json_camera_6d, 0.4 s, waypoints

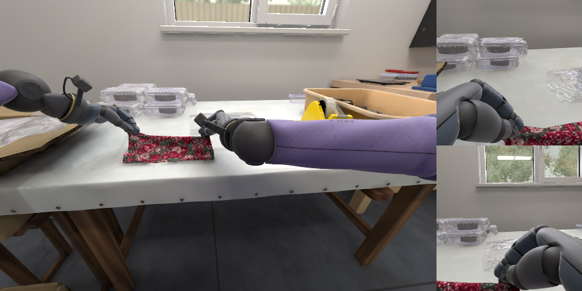R -35 -34 429, -63 31 71, 31 -74 60, 0, tips 18 40 105, 26 41 107, 7 41 107. L -241 -41 447, 63 62 47, 20 46 -87, 0, tips 17 -39 106, 26 -42 107, 7 -42 107. Head -6 27. Camera 988, 0 -89 -47
{"right": {"position": [-0.035, -0.034, 0.429], "rotation": [-0.713, -0.593, -0.373, 0.306, -0.743, 0.596], "gripper": 0.000, "thumb": [0.018, 0.040, 0.105], "index": [0.026, 0.041, 0.107], "middle": [0.007, 0.041, 0.107]}, "left": {"position": [-0.241, -0.041, 0.447], "rotation": [0.754, -0.637, -0.161, 0.202, 0.458, -0.866], "gripper": 0.000, "thumb": [0.017, -0.039, 0.106], "index": [0.026, -0.042, 0.107], "middle": [0.007, -0.042, 0.107]}, "head": [-0.098, 0.480]}

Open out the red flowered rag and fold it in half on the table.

{"right": {"position": [-0.035, -0.036, 0.431], "rotation": [-0.675, -0.644, -0.361, 0.321, -0.697, 0.642], "gripper": 0.000, "thumb": [0.022, 0.072, 0.086], "index": [0.026, 0.019, 0.091], "middle": [0.007, 0.028, 0.099]}, "left": {"position": [-0.241, -0.042, 0.451], "rotation": [0.754, -0.637, -0.161, 0.202, 0.458, -0.866], "gripper": 0.000, "thumb": [0.019, -0.057, 0.099], "index": [0.026, -0.029, 0.100], "middle": [0.007, -0.034, 0.103]}, "head": [-0.098, 0.479]}
